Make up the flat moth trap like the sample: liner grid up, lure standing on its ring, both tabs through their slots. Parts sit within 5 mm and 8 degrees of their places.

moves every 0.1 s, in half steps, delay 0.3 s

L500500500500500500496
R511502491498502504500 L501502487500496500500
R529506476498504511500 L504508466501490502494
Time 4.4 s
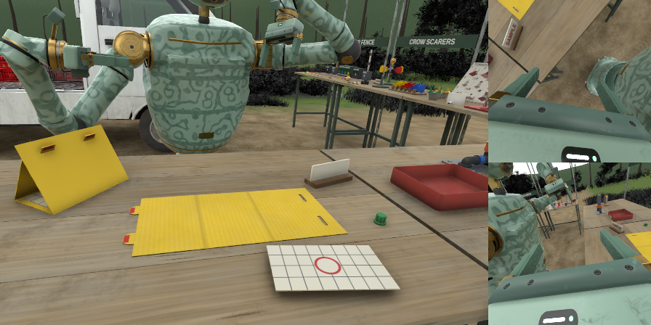C521 R427512446593507537537498407110e372566469 L524511493479590461432516572110e592499539

R549512455498506518500 L507514442501484502500
R565518439495508525500 L511520423502478503493
R574520431495510528500e507456442 L513522412502474503500
R578520429494512531500e518452437 L514524406502472503493
R578520426494512531500e525450437 L513524405502472503500
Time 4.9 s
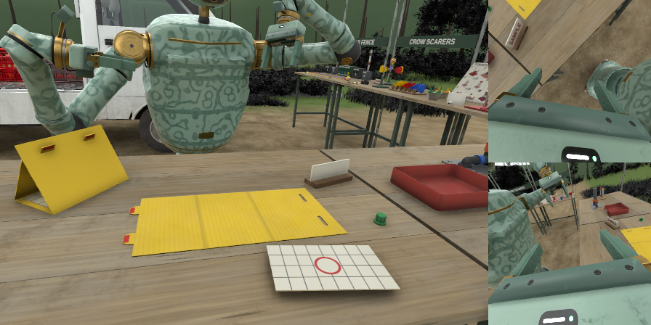C521 R436514437592519534534500406110e371561462 L525514482482590460425514564093e590500534

R576520427494512531500e531448438 L513522405502472503493
R576522427494512531500 L513522405499472503500
R576520427494512531500 L513524405499472503493
R576518427493512529500 L513524405501472502500
R575518426493514529500 L513522405502472503494
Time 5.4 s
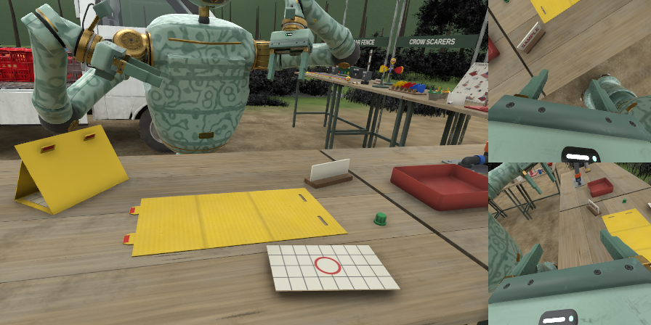C521 R456520418586545524525504403110e379547445 L529520457489591459411509544079e585502521

R574518427494514531500e574444455 L513522405501472504500
R575518428494512531500 L513522405499472503493
R575518428492512532500 L513522405501472502500
R574518427491512530500 L511522406499472503496
R572518428493512529500 L511526408499472503500
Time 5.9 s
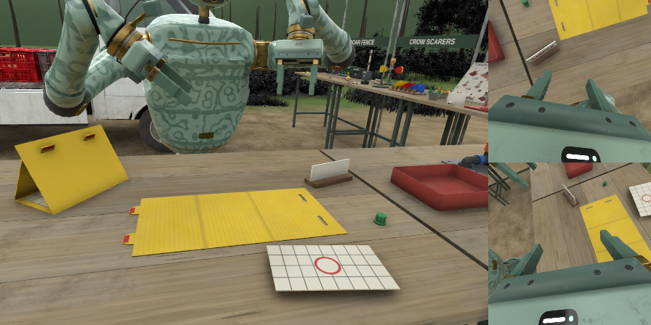C521 R476525399573567514514505401110e396531433 L533527432496592460402505521059e575503507

R573522429493512529500 L513532412499472503496
R561534440493510529500 L510542428502476503500
R547550454492510527500 L506554448501478502500
R529558471494508521500 L503556469498484501500
R513554487494506513500 L503550486498490501500
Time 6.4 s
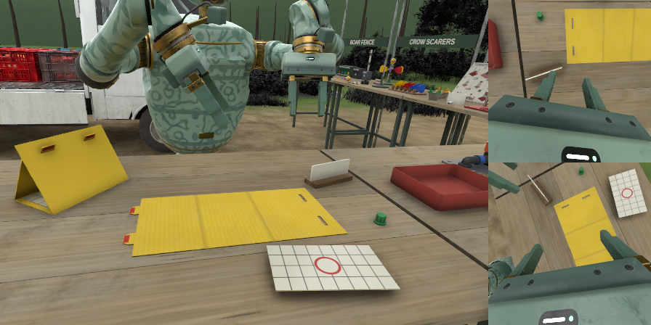C521 R494532381554584505505503400110e421512429 L536535409502593463400501497051e560505494

R504538495496504508500 L501532497498494501500
L498514501
hold
hold
hold
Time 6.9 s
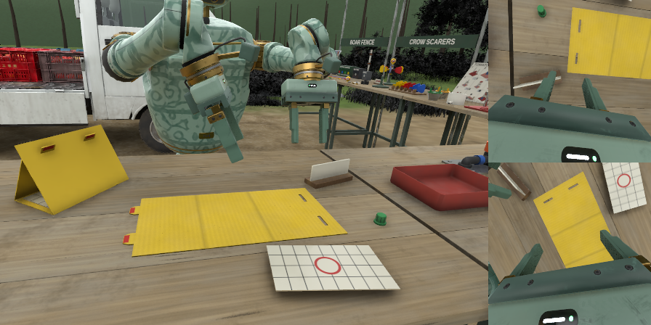C521 R498544377544590500500500400110e430511432 L537546404505593463401500488051e557510492

hold
hold
L498496501
R499498503
hold
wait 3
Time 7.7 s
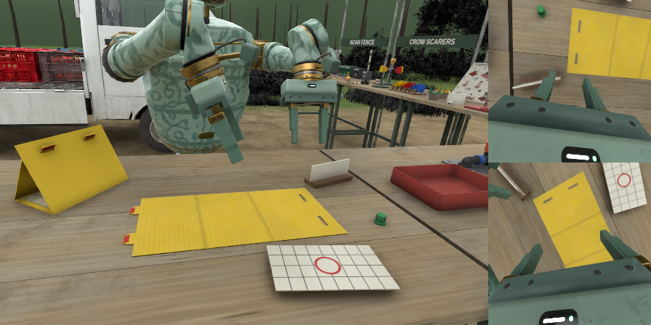C521 R498543377544590500500500400110e430512431 L537546404505593463401500488051e557510492

B501500500
B503500501
B504500501
B506500501
B507500501
B508499502
B509499502
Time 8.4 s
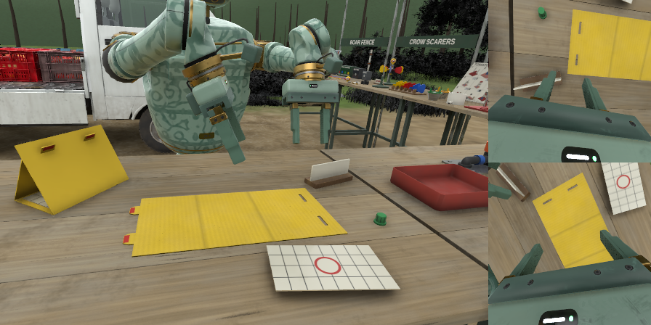C521 R499543376544590500500500400110e431512430 L538546403505593463401500488051e557510491

B511500503
B512500503
B512499503
B513499503
B515499503
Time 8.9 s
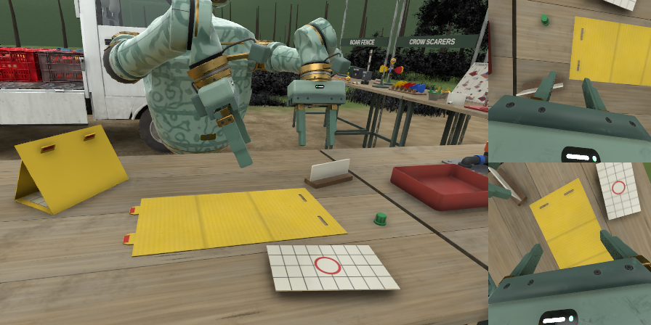C521 R503543371544590500501500400110e434512425 L541546399505593463401500487051e560510487

B516500503
B516500503
L499498503 B516499503
B517499504
B517499504
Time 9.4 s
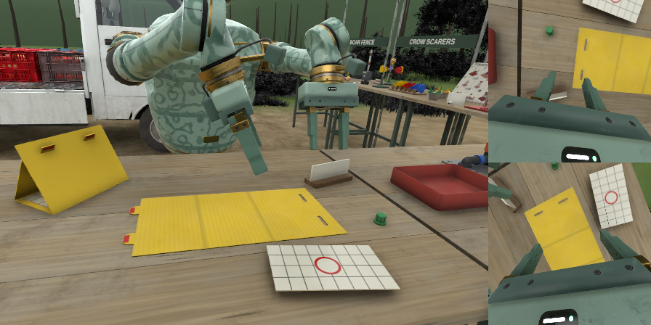C521 R508544365544590501502500400110e439512418 L546546393505593463401500486051e564510481

B518500504
B518500504
B518499504
B518499504
B518499504
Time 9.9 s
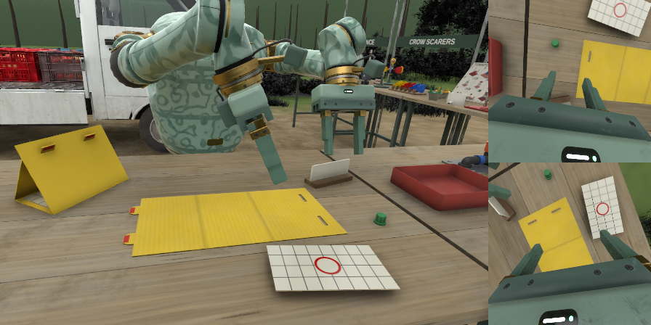C521 R515543357544590501503500400110e444512410 L552546386506593463401500485051e569510475

B517499504
B517499504
B517500503
B516500503
B515499503
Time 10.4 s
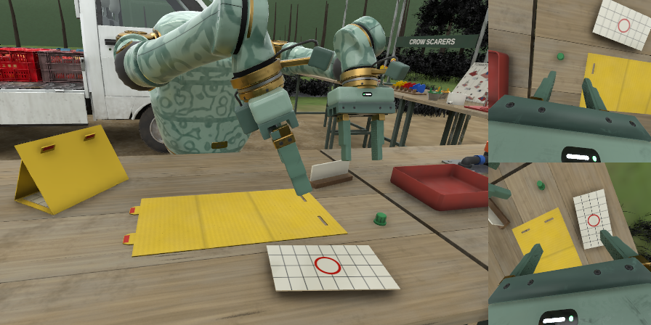C521 R521543350544590502505500400110e450512401 L558546379506593463401500483051e574510468

B514499504
B514499503
B513500503
B512500502
B510500502
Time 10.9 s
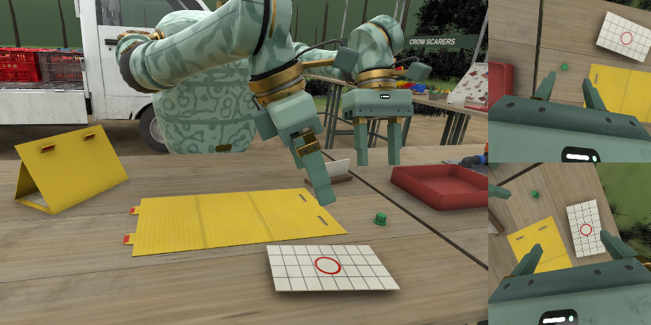C521 R527543344544590502506500400110e455512394 L564546373507593463402500482051e578510462

B509499502
B508499502
B507500502
B506500501
B505500501
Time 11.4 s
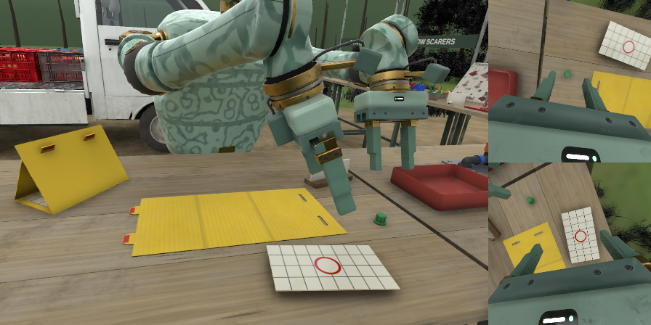C521 R530543339544590503507500400110e458512389 L567546369507593463402500481051e581510458

hold
hold
hold
hold
hold
